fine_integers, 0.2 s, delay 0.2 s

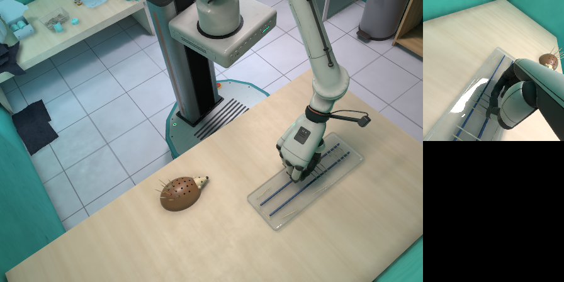R 622 -244 6, 14 10 -98, -9 -99 -12, 0, tips 25 57 154, 26 76 156, 9 62 105, -14 57 93, -31 55 84. Base. Camera 821 -728 954, -44 34 -83, 73 68 -11
62230,-24414,580,-30195,1557,-2042,0,2455,5683,15372,2636,7621,15606,930,6151,10483,-1407,5698,9318,-3061,5521,8414,0,0,0

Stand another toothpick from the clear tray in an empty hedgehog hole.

62182,-24474,754,-30204,1559,-2029,56,2451,6008,15231,2611,7419,15524,942,6147,10211,-1407,5780,9053,-2961,5621,8115,10,13,-1
